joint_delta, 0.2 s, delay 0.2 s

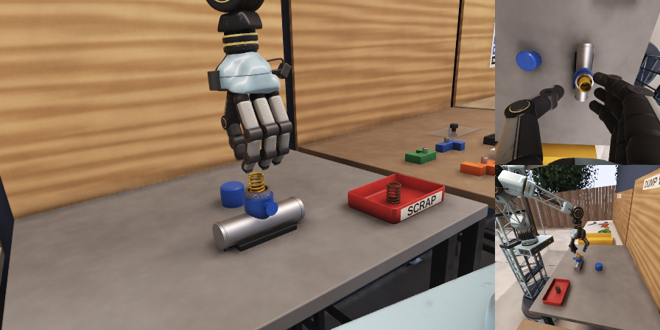R joints 57 40 74 118 -47 59 -149, 604 -10 161, 1 -1 -100, -98 -17 0, 56, tips 0 -37 176, 30 36 178, 0 42 178, -30 36 178. Torso joints 495. Camera 28 210 329, 90 -33 -30, -37 -93 -9

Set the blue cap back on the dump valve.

R411558448357488565468527t500485500i500514500m500513500r500514500
